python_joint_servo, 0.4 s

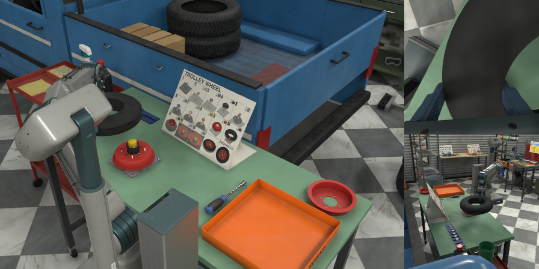R joints -5 39 -65 81 35 84 86, 504 -297 1066, -2 4 -100, 56 -83 -4, 72. Torso joints 474. Base. Camera -630 501 1939, 50 -65 -57, -79 -62 1
arm.servo_j([-0.090, 0.676, -1.136, 1.422, 0.614, 1.467, 1.500])
arm.gripper.move(0.072)
torso.move(0.474)
base.move(0.000, 0.000, 0.000)

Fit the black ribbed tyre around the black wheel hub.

arm.servo_j([-0.330, 0.532, -1.365, 1.708, 0.547, 1.344, 1.629])
arm.gripper.move(0.062)
torso.move(0.475)
